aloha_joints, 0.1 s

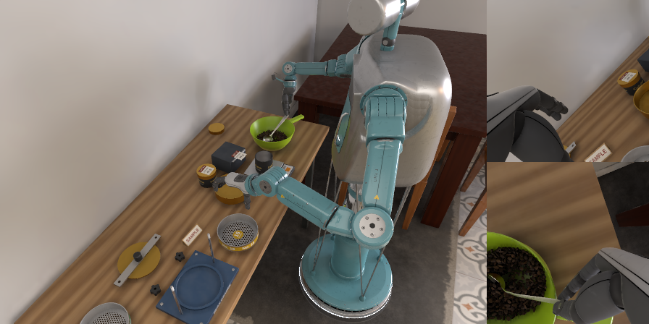R joints 17 46 -9 66 74 -90 64, 375 -395 104, -17 89 -43, 13 -42 -90, 0, tips 16 40 124, 16 55 126, 6 44 67. L joints -3 60 -4 119 50 -43 11, 452 329 248, 28 -10 -95, -90 32 -30, 96, tips 15 12 123, 21 -106 124, 4 -106 125. Torso joints 442. Base. Camera 189 1081 1076, 21 -73 -65, -97 -23 -6
[-0.052, 1.040, -0.063, 2.081, 0.876, -0.747, 0.185, 1.00, 0.015, 0.012, 0.123, 0.021, -0.106, 0.124, 0.004, -0.106, 0.125, 0.292, 0.806, -0.161, 1.159, 1.285, -1.574, 1.125, 0.00, 0.016, 0.040, 0.124, 0.016, 0.055, 0.126, 0.006, 0.044, 0.067, 0.442, 0.000, 0.000, 0.000]

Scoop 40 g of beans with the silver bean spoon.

[-0.052, 1.040, -0.064, 2.080, 0.877, -0.746, 0.184, 1.00, 0.015, 0.012, 0.123, 0.021, -0.106, 0.124, 0.004, -0.106, 0.125, 0.436, 0.759, -0.222, 0.928, 1.285, -1.690, 1.159, 0.00, 0.016, 0.044, 0.123, 0.017, 0.049, 0.123, 0.006, 0.044, 0.067, 0.442, 0.000, 0.000, 0.000]
